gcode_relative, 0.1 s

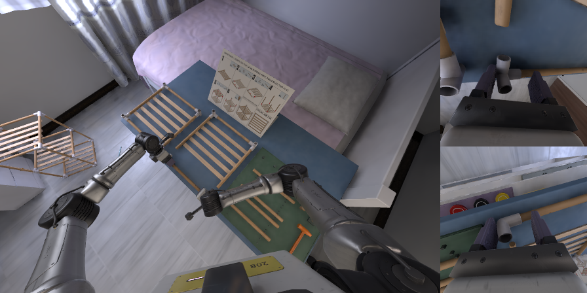R 257 52 28, 21 17 -96, 74 61 27, 62. L 478 227 31, -23 -18 -96, -75 -60 29, 62. Base. Camera 215 -10 784, 36 -6 -93, -17 -98 0

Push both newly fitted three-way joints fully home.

T1 G91 G1 X2.6 Y2.9 Z-0.2 A0.0 B0.0 C0.0 S59.8
T2 G91 G1 X-3.4 Y-3.1 Z-0.2 A0.0 B0.0 C0.0 S60.0
